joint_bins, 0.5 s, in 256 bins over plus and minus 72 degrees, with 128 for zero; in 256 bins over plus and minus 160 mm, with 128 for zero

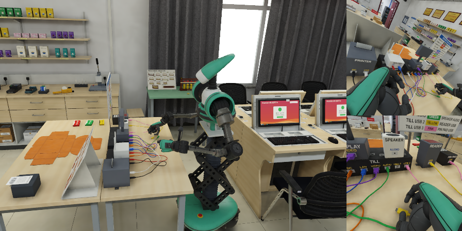R joints -13 30 -7 122 9 -55 69, 445 -221 30, 28 43 -86, 84 -55 0, 11, tips 17 28 107, 18 66 108, 6 43 75, -10 40 67, -22 39 60. L joints -11 42 27 108 110 -73 10, 394 286 216, -14 -91 -40, -99 15 1, 7, tips 17 -31 107, 18 -62 108, 6 -43 74, -10 -40 66, -22 -39 60. Torso joints 298. Base. Camera 576 1712 934, -14 -93 -35, -99 14 3

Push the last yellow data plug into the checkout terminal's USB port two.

128 127 127 125 127 131 128 30 128 128 128 128 128 128 128 128 128 128 128 128 128 128 128 128 128 128 128 128 128 128 17 128 128 128 128 128 128 128 128 128 128 128 128 128 128 128 128 128 128 128
